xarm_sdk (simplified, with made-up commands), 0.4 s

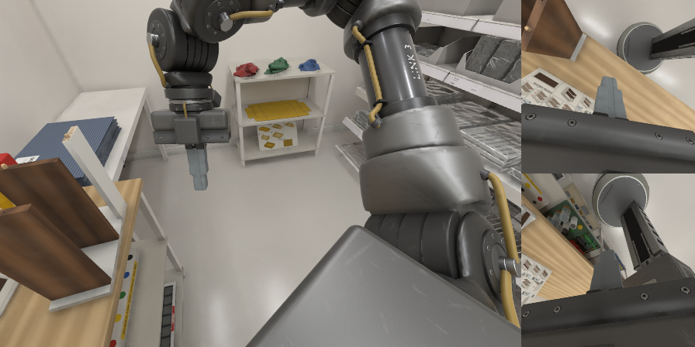R 379 -172 336, -26 23 -94, -67 -75 0, 0. L 445 221 395, -4 -34 -94, -99 15 -1, 0. Base. Head -44 42. Camera 111 -58 600, 54 -52 -67, -69 -72 0
right.set_servo_cartesian([379.2, -171.9, 336.1, 180.0, 20.4, -41.8])
right.set_gripper_position(0)
left.set_servo_cartesian([444.6, 220.6, 395.0, -179.6, -19.8, -98.6])
left.set_gripper_position(0)
base.move(0.0, 0.0, 0.0)
head.move(-43.9, 41.9)

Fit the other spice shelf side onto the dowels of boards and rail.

right.set_servo_cartesian([378.8, -172.7, 323.9, 180.1, 20.3, -41.8])
right.set_gripper_position(2)
left.set_servo_cartesian([444.2, 219.8, 381.7, -179.5, -19.8, -98.7])
left.set_gripper_position(2)
base.move(0.3, 0.0, 0.0)
head.move(-43.8, 41.9)
